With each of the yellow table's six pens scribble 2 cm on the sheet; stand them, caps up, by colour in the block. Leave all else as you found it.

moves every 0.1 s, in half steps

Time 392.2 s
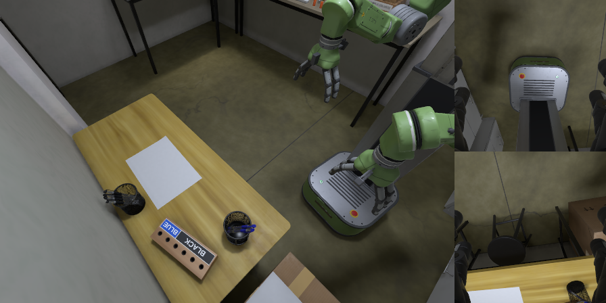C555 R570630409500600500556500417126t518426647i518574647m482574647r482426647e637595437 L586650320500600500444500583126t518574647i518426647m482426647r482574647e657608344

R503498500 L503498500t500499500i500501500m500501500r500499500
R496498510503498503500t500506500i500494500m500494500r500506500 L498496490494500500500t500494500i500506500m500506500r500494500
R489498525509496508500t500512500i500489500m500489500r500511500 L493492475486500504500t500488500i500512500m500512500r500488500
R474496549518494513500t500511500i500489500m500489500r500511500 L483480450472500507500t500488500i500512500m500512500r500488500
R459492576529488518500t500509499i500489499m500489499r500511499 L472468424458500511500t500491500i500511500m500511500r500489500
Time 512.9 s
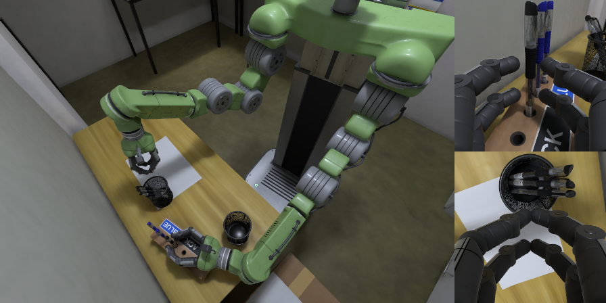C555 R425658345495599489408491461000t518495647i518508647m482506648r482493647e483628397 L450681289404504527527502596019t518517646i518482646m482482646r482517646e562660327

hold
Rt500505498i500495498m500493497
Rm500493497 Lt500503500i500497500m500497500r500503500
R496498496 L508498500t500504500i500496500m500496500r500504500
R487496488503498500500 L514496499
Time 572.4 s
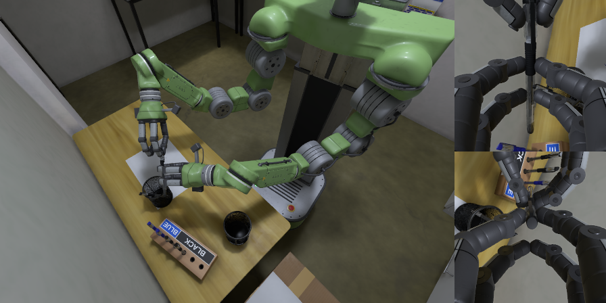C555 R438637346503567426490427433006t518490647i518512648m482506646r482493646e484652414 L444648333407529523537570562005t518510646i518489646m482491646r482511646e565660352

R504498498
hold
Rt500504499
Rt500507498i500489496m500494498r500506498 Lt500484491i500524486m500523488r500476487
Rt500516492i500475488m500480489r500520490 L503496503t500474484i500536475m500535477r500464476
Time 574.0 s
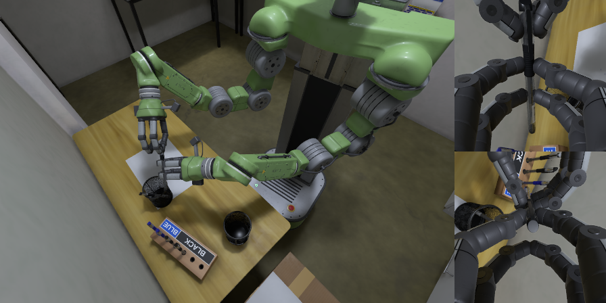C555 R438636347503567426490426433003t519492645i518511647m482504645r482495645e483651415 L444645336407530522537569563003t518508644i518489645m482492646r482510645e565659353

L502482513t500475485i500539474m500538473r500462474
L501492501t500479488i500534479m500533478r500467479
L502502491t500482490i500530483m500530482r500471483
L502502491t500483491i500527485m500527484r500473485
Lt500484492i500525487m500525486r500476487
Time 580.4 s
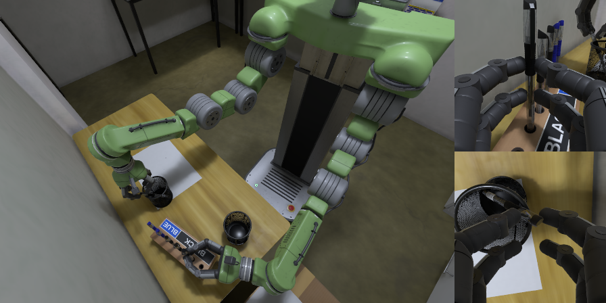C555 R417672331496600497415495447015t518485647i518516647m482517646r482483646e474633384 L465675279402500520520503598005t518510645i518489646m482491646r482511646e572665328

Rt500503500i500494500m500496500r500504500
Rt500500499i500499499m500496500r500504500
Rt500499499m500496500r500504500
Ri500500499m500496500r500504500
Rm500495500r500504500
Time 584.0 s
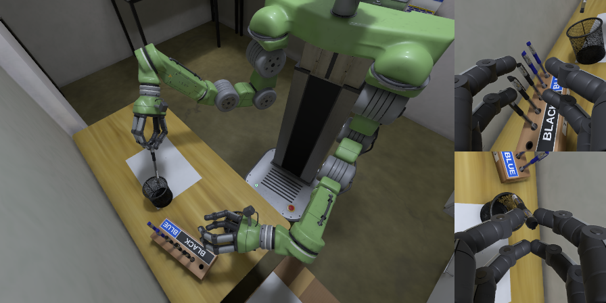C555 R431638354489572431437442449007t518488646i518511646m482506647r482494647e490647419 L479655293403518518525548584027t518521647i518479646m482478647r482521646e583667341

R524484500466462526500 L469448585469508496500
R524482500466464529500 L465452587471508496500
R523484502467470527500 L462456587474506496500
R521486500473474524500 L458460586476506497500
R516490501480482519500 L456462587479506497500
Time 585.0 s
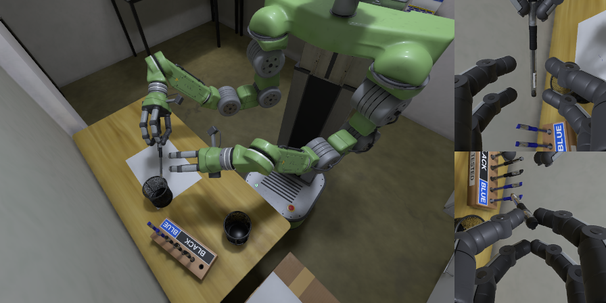C555 R438633353501540409477411460007t518488646i518511646m482506647r482494647e492660425 L457636336407533517537576553027t518522647i518479646m482478647r482521646e571660355

L495494514
Rt500505498i500496499
hold
hold
hold
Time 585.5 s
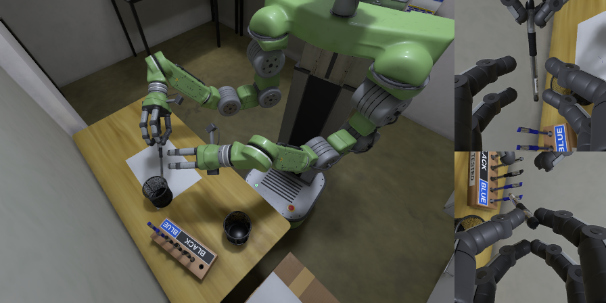C555 R438633353501541409477411460007t518488646i518511646m482506647r482494647e492660425 L456635337407533517537577553027t518522647i518479646m482478647r482521646e570659355

hold
R504500498
L504498498
hold
hold
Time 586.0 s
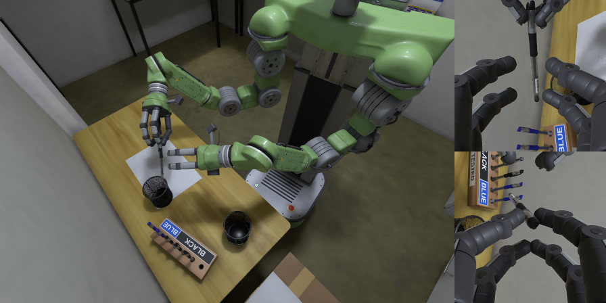C555 R438633353501541409477411460007t518488646i518511646m482506647r482494647e492660425 L456635337407533517537577553027t518522647i518479646m482478647r482521646e570659355

hold
L494504503504500501500t500499500i500501500m500502500r500499500
L486510504509502502500t500495498i500507498m500508498r500493498
L473518506513504504500t500498500i500502500m500502500r500499500
R501498499 L464520508514504505500t500497499i500505499m500505499r500496499
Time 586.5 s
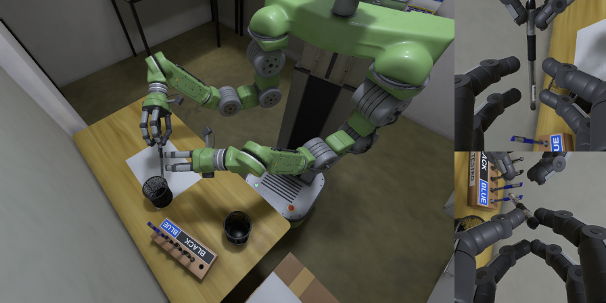C555 R438633353501541409477411460007t518488646i518511646m482506647r482494647e492660425 L452638338407531520537574556020t518518646i518482646m482483646r482518645e569660355

L462518509510502504500t500492498i500511496m500511496r500490497
L468514509506502503500t500499500i500502500m500502500r500499500
L479508508t500502501i500497501m500496501r500503501
L490502505i500493503r500506503
L497500503
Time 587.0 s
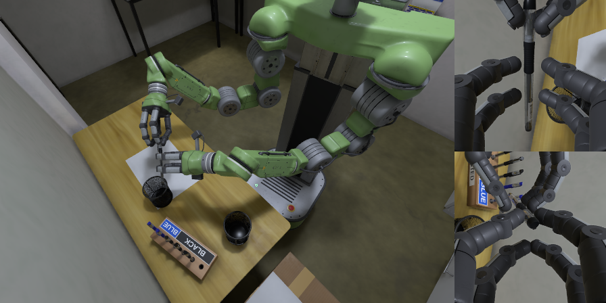C555 R438633353501541409477411460007t518488646i518511646m482506647r482494647e492660425 L444641340407528524537571560018t518518646i518483646m482484646r482517646e565660354

Lt500498501i500501501m500502501r500499501
Lt500496500i500504500r500495500
L500498500t500495500i500505500m500504500r500494500
Lt500495500i500505500m500505500r500494500
Lt500495500i500505500m500505500r500495500
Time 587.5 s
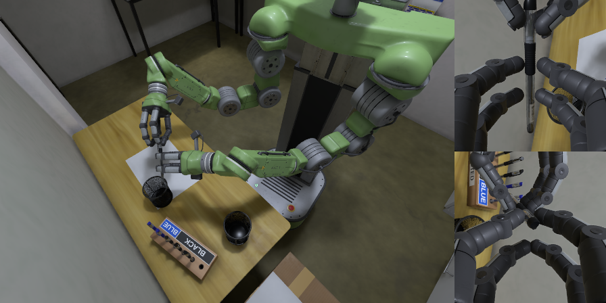C555 R438633353501541409477411460007t518488646i518511646m482506647r482494647e492660425 L444641340407528524536571560010t518513647i518487647m482487647r482513647e564660354

Lt500495500i500505500m500505500r500494500
Lt500495500i500501500m500505500r500494500
Lt500497499i500506498m500505498r500495498
Lt500492496i500514494m500514494r500487494
Lt500487493i500523489m500521489r500480489
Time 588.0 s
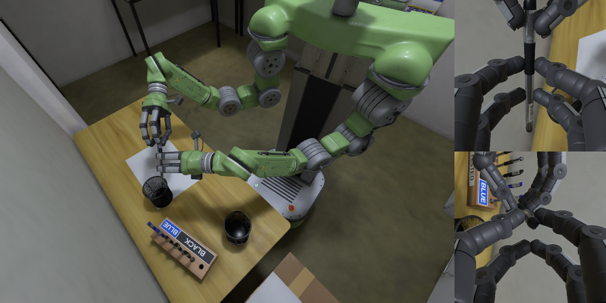C555 R438633352501541409477411460007t518488646i518511646m482506647r482494647e492660425 L444641340407528524536571560007t518510647i518488647m482489647r482510647e564660354

Lt500486492i500523488m500522488r500479488
Lm500521489
Lt500487493r500480489
hold
Lr500480490
Rt500503499i500496499m500495498r500505498
R503498503t500501499i500499499m500498499r500502499
Rt500499500i500501500m500501500r500499500
R503496503t500499500i500501500m500501500r500499500
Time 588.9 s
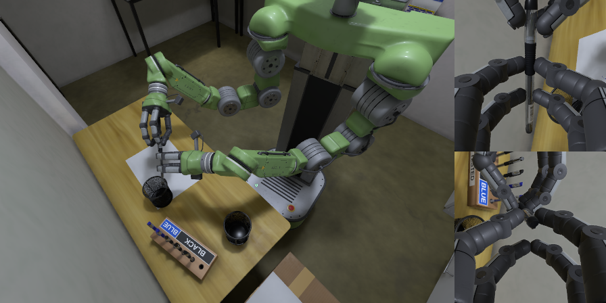C555 R438633353501541409477411460009t519487646i518512646m482507647r482493647e492660425 L444641340407528523536571560005t518510646i518489646m482490646r482509646e564660354

Rt500498500i500502500m500502500r500498500
R503498500504498504500t500498500i500503500m500502500r500497500
R501498499510496507500t500494500i500506500m500507500r500493500
R501494499518494510500t500495500i500505500m500510500r500490500
R500494497523492513500t500498500m500509500
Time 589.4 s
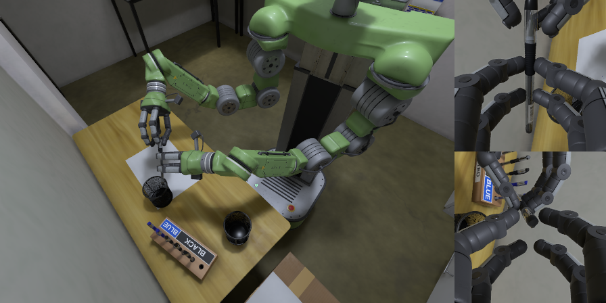C555 R438633353501545411480413455018t519483646i518516646m482511647r482488647e490657424 L444641340407528523536571560005t518510646i518489646m482490646r482509646e564660354

R501494496528492514500e473466479
R503492497526492516500
R501494499519494512500
R503496500513496506500t500499500
R503496500507498504500
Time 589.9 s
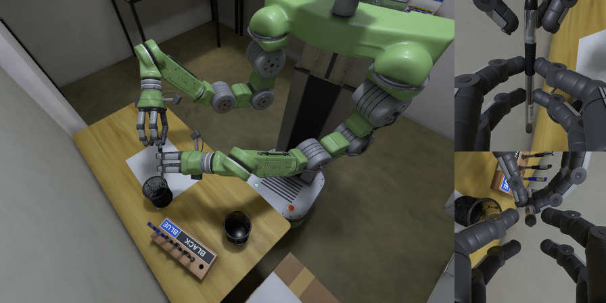C555 R438632352501563422494423437020t519482646i518519646m482518647r482482647e486649419 L444642340407528523536571560005t518510646i518489646m482490646r482509646e564660354

hold
hold
hold
R506500500500502497500
R506500500501504496500t500502500i500498500m500497500r500503500
R504498501t500504500i500496500m500494500r500505500
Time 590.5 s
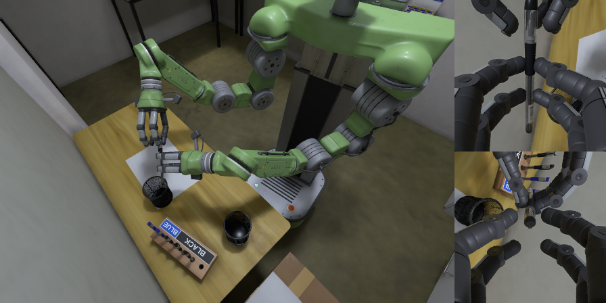C555 R438632352501565424493424435021t519481646i518518646m482518647r482482647e487648419 L444641340407528524536571560005t518510646i518489646m482490646r482509646e564660354

Ri500496500r500505500
R503498503t500504500i500496500m500494500r500505500
Rt500504500i500495500m500494500r500505500
Rt500504500m500494500r500505500
Rt500504500i500495500m500494499r500506499
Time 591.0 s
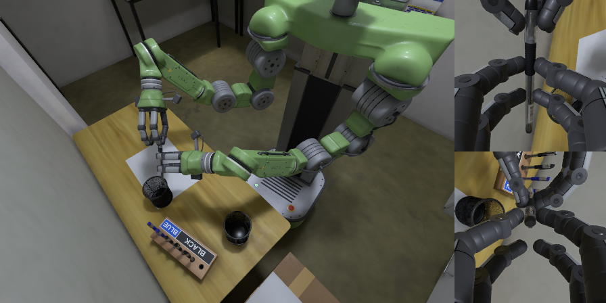C555 R438632352501565424492424435010t519487646i518513647m482510647r482489647e487648419 L444641340407528524536571560005t518510646i518489646m482490646r482509646e564660354

Rt500504501i500500499m500495500r500506500
Rt500501500i500498500m500499500r500501500
Rt500508496i500486494m500488494r500512494
Rt500516491i500474487m500477486r500523486
Rt500521488i500468481m500470480r500530481
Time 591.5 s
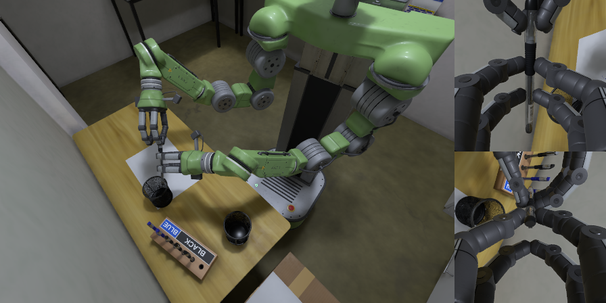C555 R438632352501565424493424435004t519490646i518511646m482505645r482495645e487648419 L444641340407528524536571560005t518510646i518489646m482490646r482509646e564660354

Rr500528482
Rt500521489i500469482r500528482
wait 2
L504502496
L504504493
L504508490
L504510487
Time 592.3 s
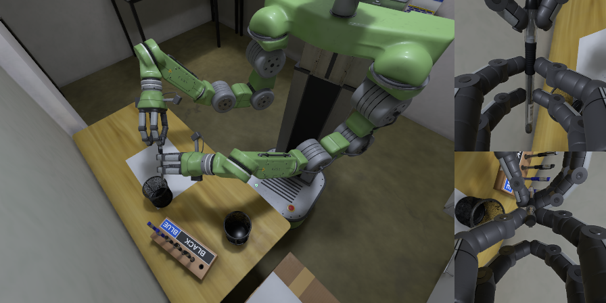C555 R438633352500565424492424435004t519491646i518511646m482504645r482495645e487648419 L444642339407527524536572560005t518510646i518489646m482490646r482509646e564660354

L503514484
L503514484
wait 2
L503498500
hold
Rt500519490i500470483m500472483r500527484 L503500500
Rt500517491i500472485m500475485r500525486 L503504494
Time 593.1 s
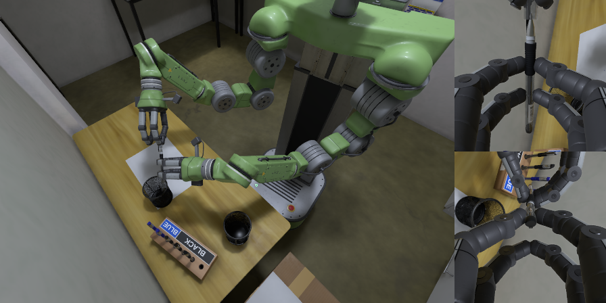C555 R438632352501565424493424435004t519491646i518511646m482504645r482495645e487648419 L444644337407528524536571560005t518510646i518489646m482490646r482509646e564661353

Rt500516491i500474486m500476486r500523487 L502510486
Rt500515492i500475487m500477487r500522487 L502516480
Ri500476488m500478488r500521488 L502518480
Rt500514493i500477489m500479489r500520489 L506516500490500502500
L513518525477500501500
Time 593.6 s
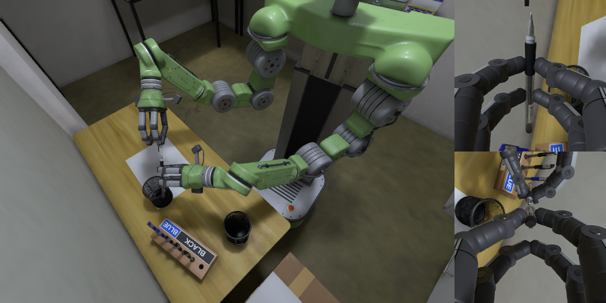C555 R438632352501565424493424435005t519490646i518511646m482505646r482494645e487648419 L444649333407528523536573558005t518510646i518489646m482490646r482509646e565662352

Ri500478489 L517528550462500501500
L518536567448500501500
Rm500480489r500519490 L516542571442502499500
L512542567440504497500
L505542561442506496500
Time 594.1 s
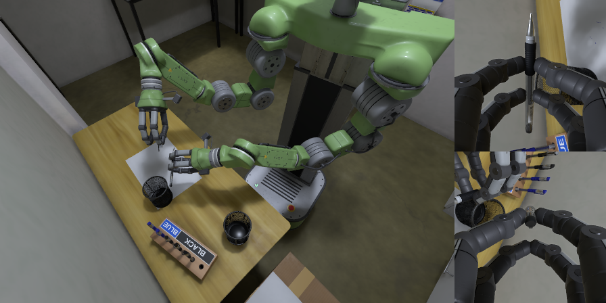C555 R438632353501565424493424435005t519490646i518511646m482505646r482494645e487648419 L447659349407537509538591518005t518510646i518489646m482490646r482509646e572670363

L499544555442506496500
L493544550442506493500
L487544547441508490500
L481542542443508489500
L476542535444508487500
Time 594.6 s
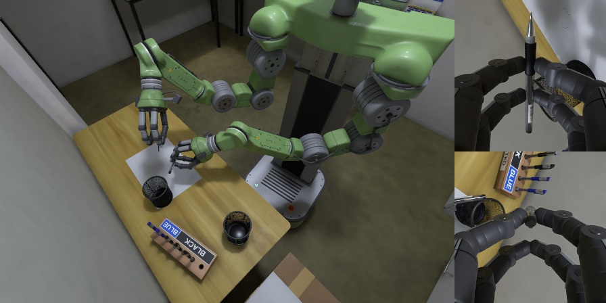C555 R438632352500565424493424435005t519490646i518511646m482505646r482494645e487648419 L444672362411544492544583465005t518510646i518489646m482490646r482509646e571673371

L470544530444510484500
L463544526444510482500
L460544520447510481500
L463542515452510484500
L473540506468508487500
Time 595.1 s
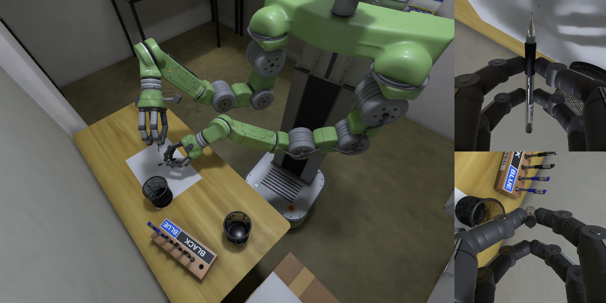C555 R438632352500565424492424435005t519490646i518511646m482505646r482494645e487648419 L433685368417550476549547427005t518510646i518489646m482490646r482509646e561671377

L484536499484504494500
L497526494493502499500
Rt499513494 L502512491
L501504487
L495502488
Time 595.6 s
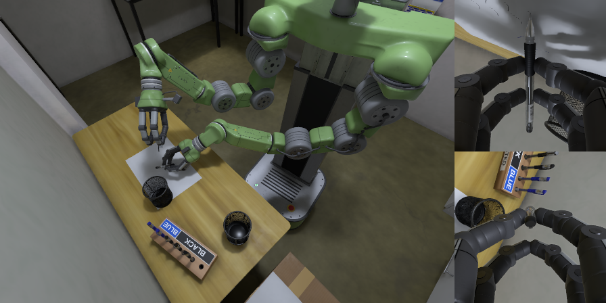C555 R438632352500565424493424435005t518490646i518511646m482505646r482494645e487648419 L431690366418550474549539422005t518509646i518489646m482490646r482510646e559672377

L490502491
L488500492
R503498500 L495500490
L502500486
L505500483t500488495m500521489
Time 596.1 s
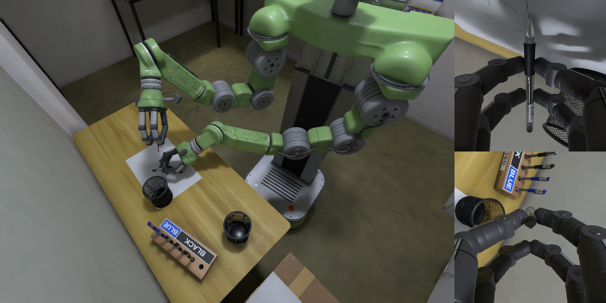C555 R438632352501565424492424435005t518490646i518511646m482505646r482494645e487648419 L429691363418551474549540422005t518509645i518489646m482490646r482510646e557671376

L500500482
L494498486
L491494492500500500500
L500480494504498501500
L511464494512496505500
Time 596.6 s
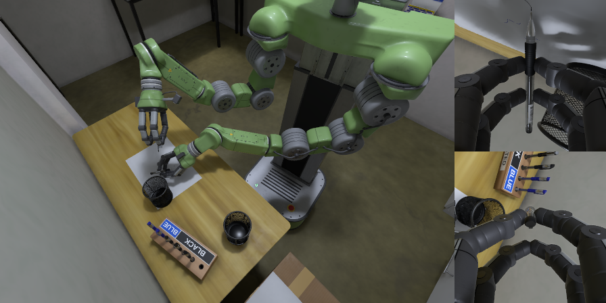C555 R438632352501565424492424435005t518490646i518511646m482505646r482494645e487648419 L428689360418551474549541423005t518510646i518489646m482490646r482509646e556670375

L528452496527494511500
L545450495542492516500
L551450492551490519500
L548450489555488517500
L542452484558488517500
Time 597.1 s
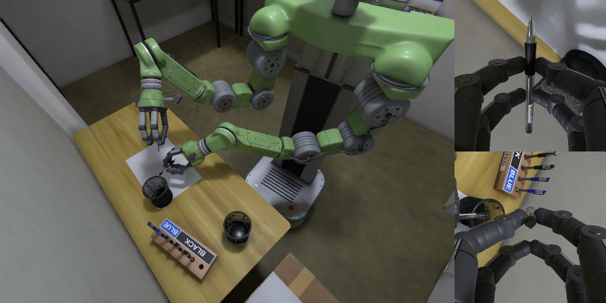C555 R438632352501565424493424435005t518490646i518511646m482505646r482494645e487648419 L438676358413547486547572449005t518510646i518489646m482490646r482509646e566672371

L536452478559490515500
L530452473559492513500
L527452467557492511500
Rt501514493i499479490 L521452462557494508500
L513450458558494507500
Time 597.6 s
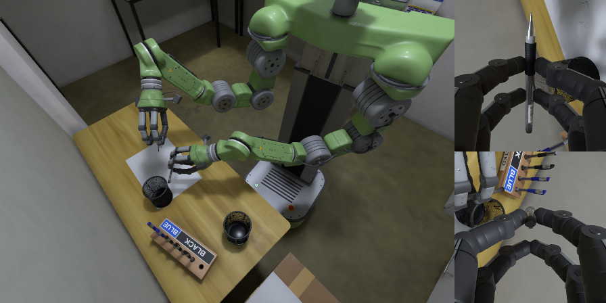C555 R438632352501565424493424435005t518490646i518511646m482505646r482494645e487648419 L445664351408539503539592500005t518510646i518489646m482490646r482509646e572671365

Ri499478489 L506452452560494505500r500481491
Ri499478489 L502454448560496503500
Ri499478489 L497452444558498501500
Ri499478490 L493454442555498501500
Ri499478490 L492466452544498499500
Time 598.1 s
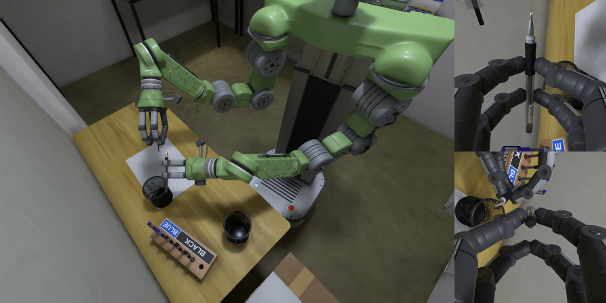C555 R438632352500565424493424435005t519490646i518511646m482505646r482494645e487648419 L445651337407531519536579550005t518510646i518489646m482490646r482510646e567663355

Ri499478489 L494476468528500499500
Ri499478489 L498486485514500499500
hold
hold
R503500497t500512495i499481491m500483491r500516492
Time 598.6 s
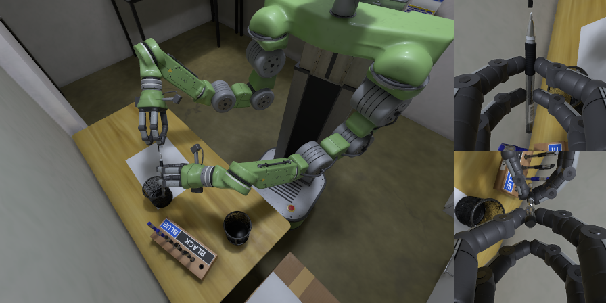C555 R438632352500565424493424435005t519490646i518511646m482505646r482494645e487648419 L444648333407529523537571560005t518510646i518489646m482490646r482510646e565660351

R501502493t500509496i499485494m500487494r500512494
R502506489t500507497i499488495m500490495r500509496
R502510486t500506498i499491497m500492497r500507497
R501512484t500505498i499492497m500494497r500506498
R503512484t500504498i499493498m500495498r500505498
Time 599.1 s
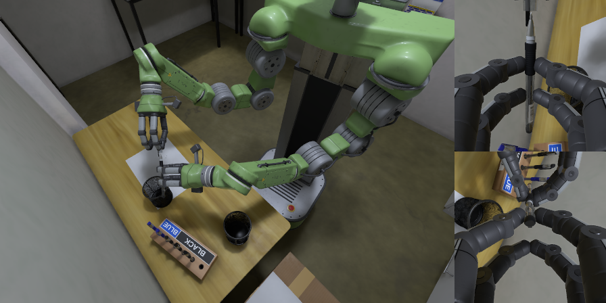C555 R438634350501565424492424435006t519489647i518511647m482505646r482493646e486649417 L443648333407529523537571560005t518510646i518489646m482490646r482510646e565661351

R503512484i499494498m500495498r500504498
R502510486t500503498i499495498m500496498
R502508489t500503499i499495498r500504499
R504504493i499495498m500497499r500503499
Ri499496498
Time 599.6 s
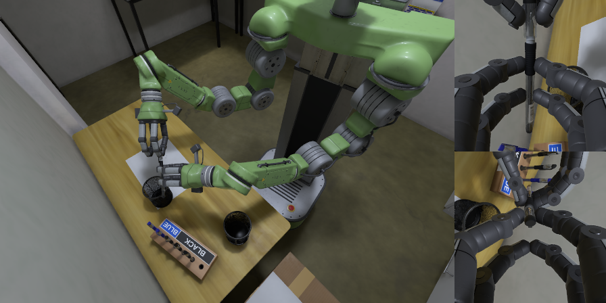C555 R438638346501565424493424435007t519488646i518511647m482506646r482493646e487652416 L443648333407529523537571560005t518510646i518489646m482490646r482510646e565661352

Ri499496499
Ri499496499
Ri499496499
Rt500505498i499491497m500493497r500507497 Lt500483492i500526486m500526486r500476488
Rt500515493i499477489m500479489r500521489 L503496503t500474485i500538474m500538474r500464476
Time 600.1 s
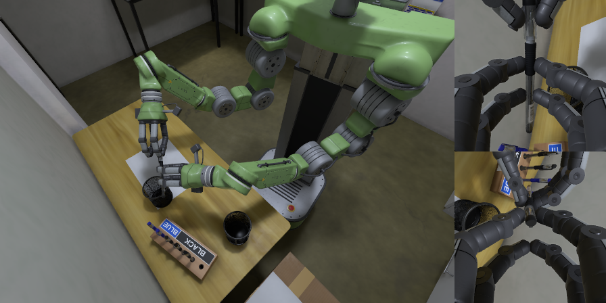C555 R438638346501565424493424435007t519489647i518512647m482506646r482493646e487652416 L443648333407529523537571560005t518510646i518489646m482490646r482510646e565661352

Rt500526485i499464476m500466476r500534477 L503494506t500471481i500542468m500542468r500459470
Rt500532480i500457468m500459467r500541468 L505490510t500471481i500543468
L504488514
Rt499531480 L502484515
L502480518
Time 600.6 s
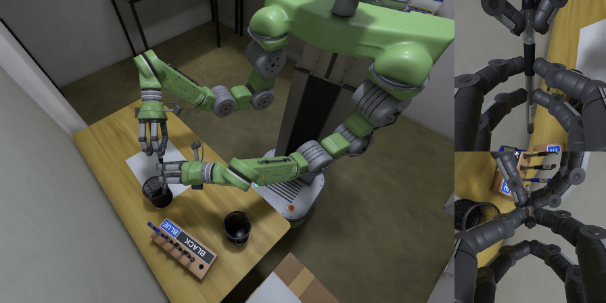C555 R438637346501565424493424435003t519490646i518510646m482504646r482495645e486651416 L444647334407529523537571561003t518509645i518489646m482491646r482509646e565660352

L502478521
R503506494501500499500 L503476524
L502478521
Li500543469m500541470r500458469
hold
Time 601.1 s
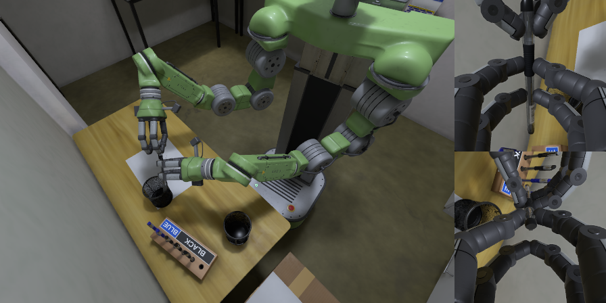C555 R437636347502565424493425435003t518491645i518510646m482504646r482495645e486650416 L444645336407530522537570561003t518508645i518489646m482491646r482509646e565660353

hold
L501494501t501476485i500538475m500536476r500463475
L502502491t501479488i500534479m500532480r500467479
R504508490 L501502493t500481490i500530483m500528483r500470483
Lt500483491i500528485m500526485r500473485
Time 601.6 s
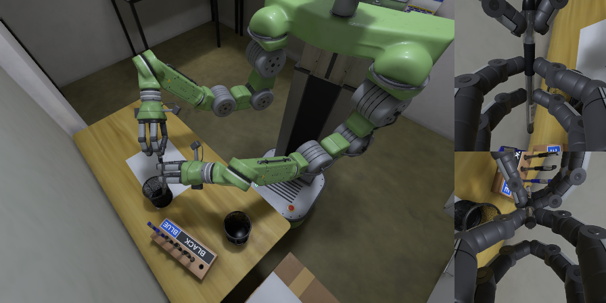C555 R437637346502565424492425435003t518491645i518510646m482504646r482495645e486651416 L443647334407529523537570561004t518509645i518489646m482491646r482510646e565660352

Lt500484492i500526486m500524487r500474486
L504494504t500485492i500525487m500523487r500476487
Rt500523487i500466478m500468477r500532478 Lt500485493i500523488m500522488r500477488
R504500498t500508496i500487494m500488494r500512494 Lt500486493m500522489r500478488
Rt500499500i500500501m500501500r500499500 Li500523489m500521489r500478489
